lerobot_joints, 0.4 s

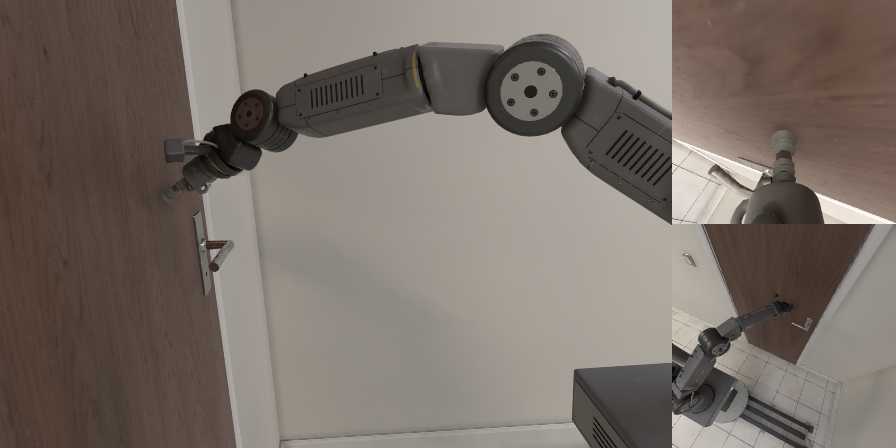R joints -73 46 -9 55 30 22 68, 331 731 1143, 22 83 -51, 22 47 85, 40. Torso joints 484. Camera -505 468 1306, 97 2 -26, 0 -100 -7
{"j1.pos": -72.8, "j2.pos": 46.0, "j3.pos": -9.3, "j4.pos": 55.5, "j5.pos": 29.9, "j6.pos": 22.0, "j7.pos": 68.2, "grip.pos": 100, "t1.pos": 483.8}

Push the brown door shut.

{"j1.pos": -73.9, "j2.pos": 50.4, "j3.pos": -11.5, "j4.pos": 48.2, "j5.pos": 29.1, "j6.pos": 24.4, "j7.pos": 71.3, "grip.pos": 100, "t1.pos": 483.9}
